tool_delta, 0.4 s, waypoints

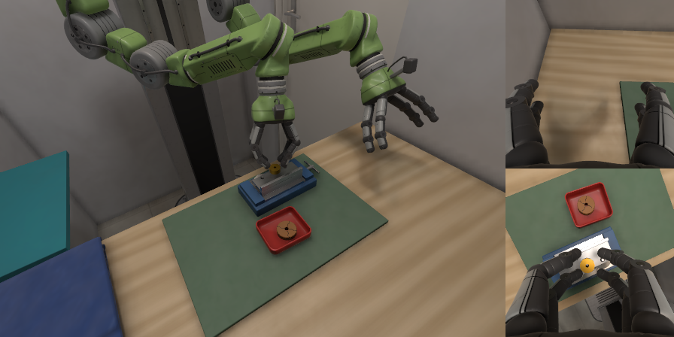R 14 383 457, -3 93 -36, -99 -8 -13, 23, tips 19 -19 146, 18 20 146, -18 19 146, -18 -20 146. L 304 347 473, 36 70 -62, -87 0 -50, 126, tips 18 82 142, 18 -82 142, -18 -82 142, -18 82 142. Base. Camera 494, -6 66 75, 100 9 0

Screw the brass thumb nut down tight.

R496498499516470457505t500497500i500502500m500504500r500497501 L500500500t500500499i500500500m500501500r500500501 B500500500
